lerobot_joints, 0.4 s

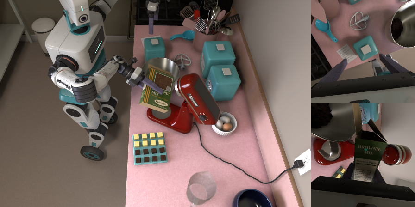R joints 126 35 -120 135 44 -87 33, 521 -172 215, 88 -16 -45, 42 -19 89, 45. L joints 129 57 -98 104 117 -109 50, 390 288 268, 0 0 -100, 0 -100 0, 128. Torso joints 393. Base. Camera 634 -901 1186, -10 56 -82, 98 22 3
{"right_j1.pos": 125.5, "right_j2.pos": 35.0, "right_j3.pos": -119.9, "right_j4.pos": 135.3, "right_j5.pos": 44.2, "right_j6.pos": -86.8, "right_j7.pos": 32.9, "right_grip.pos": 35, "left_j1.pos": 128.8, "left_j2.pos": 57.4, "left_j3.pos": -97.7, "left_j4.pos": 104.1, "left_j5.pos": 117.1, "left_j6.pos": -108.8, "left_j7.pos": 50.0, "left_grip.pos": 100, "t1.pos": 393.2, "forward.pos": 0.0, "left.pos": 0.0, "turn_left.pos": 0.0}

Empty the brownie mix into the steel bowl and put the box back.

{"right_j1.pos": 118.5, "right_j2.pos": 54.6, "right_j3.pos": -124.5, "right_j4.pos": 139.3, "right_j5.pos": 25.1, "right_j6.pos": -84.7, "right_j7.pos": 41.1, "right_grip.pos": 34, "left_j1.pos": 128.9, "left_j2.pos": 57.3, "left_j3.pos": -97.7, "left_j4.pos": 104.0, "left_j5.pos": 117.1, "left_j6.pos": -108.9, "left_j7.pos": 50.0, "left_grip.pos": 100, "t1.pos": 393.0, "forward.pos": 0.0, "left.pos": 0.0, "turn_left.pos": 0.0}
